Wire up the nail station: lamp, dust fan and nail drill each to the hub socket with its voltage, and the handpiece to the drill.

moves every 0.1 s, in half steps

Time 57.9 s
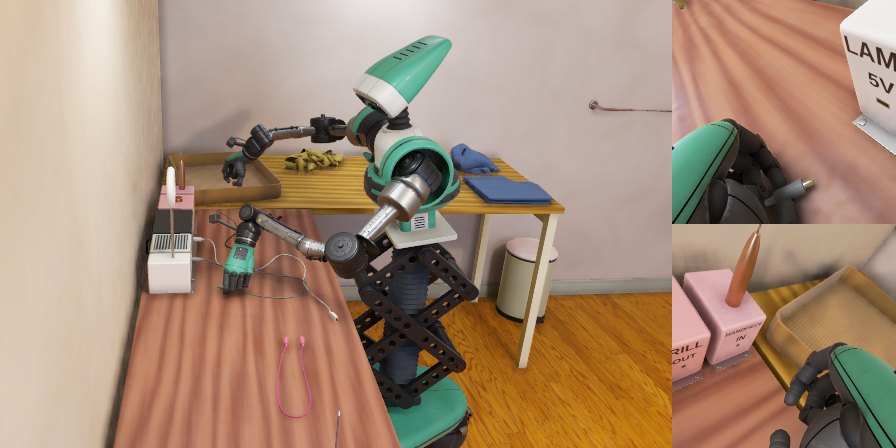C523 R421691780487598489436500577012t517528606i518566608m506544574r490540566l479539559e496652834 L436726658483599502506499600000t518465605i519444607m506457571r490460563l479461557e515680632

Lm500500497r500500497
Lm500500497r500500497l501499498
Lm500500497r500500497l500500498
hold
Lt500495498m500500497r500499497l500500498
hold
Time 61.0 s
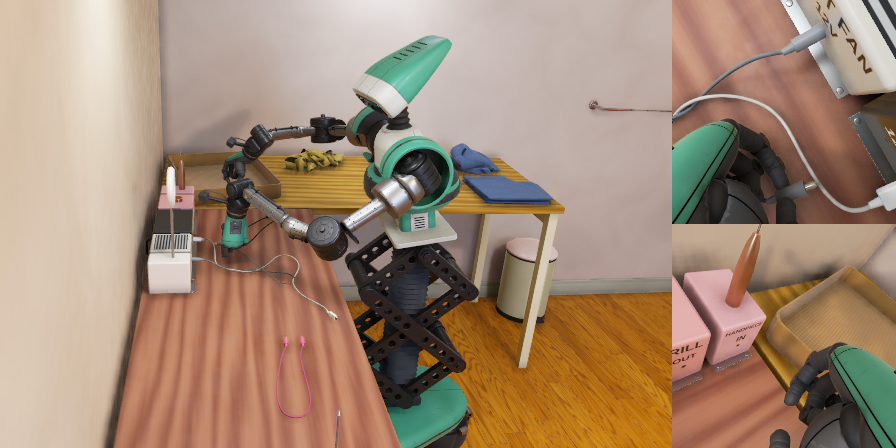C523 R421691780487598489436500577012t517528606i518566608m506544574r490540566l479539559e496652834 L426717713473569567486428568001t518465606i519444608m506455563r490457556l478458551e503676649

Lm500500501r500500501l501500501
hold
hold
L492500499
L482500496499498498500
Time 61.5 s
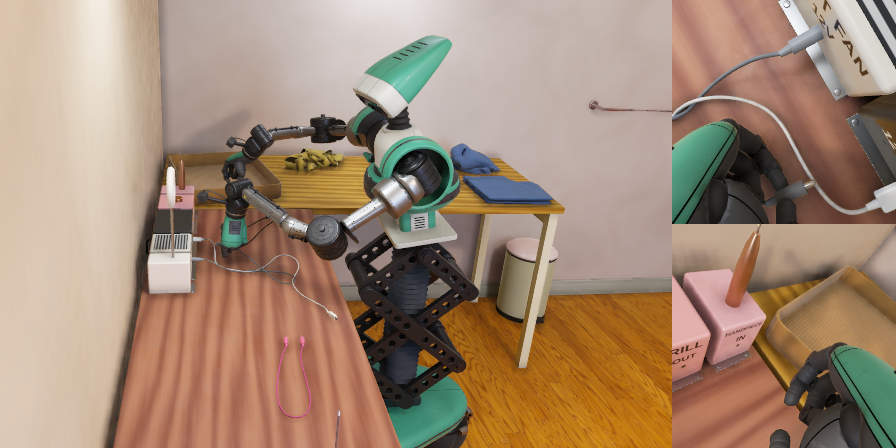C523 R421691780487598489436500577012t517528606i518566608m506544574r490540566l479539559e496652834 L424717713473569567486428568001t518466606i519444608m506455564r490457557l478458552e502676649

L468500495
L458502492499498498500
L457502491500496497500
L461498493t500495498i501505497
L468498495500496500500i501505498
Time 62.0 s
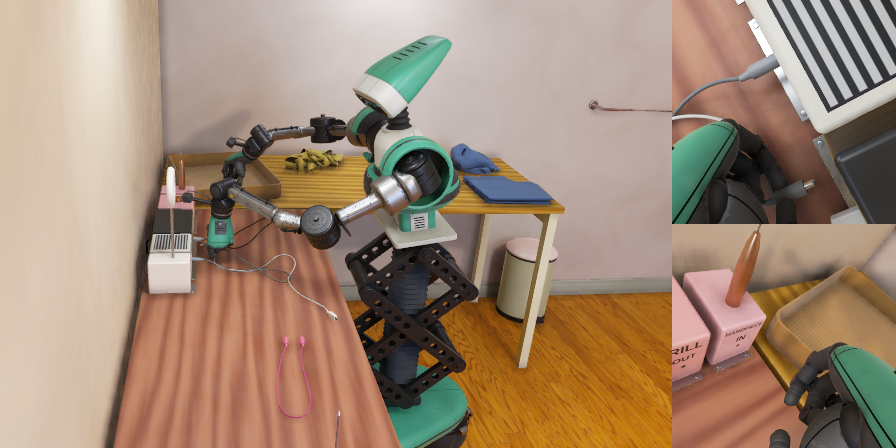C523 R421691780487598489436500577012t517528606i518566608m506544574r490540566l479539559e496652834 L414717711472570566483429568001t517466606i519444608m506455564r490457557l478458552e498672655

L475498497499496498500
L485500497m500500501
L489498499
L492500496
L492498499
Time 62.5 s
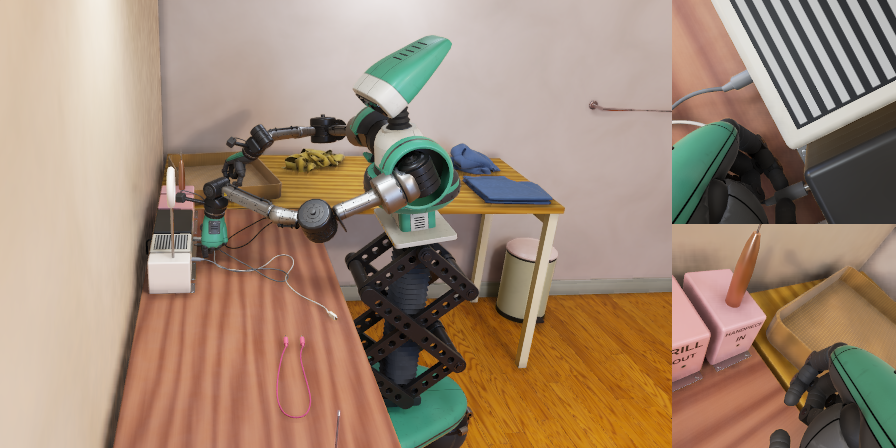C523 R421691780487598489436500577012t517528606i518566608m506544574r490540566l479539559e496652834 L410717710472570565481429568001t517465606i519444609m506455564r490457557l478458552e495669659

L492498499
L492498499
hold
hold
Li501506497m500500499
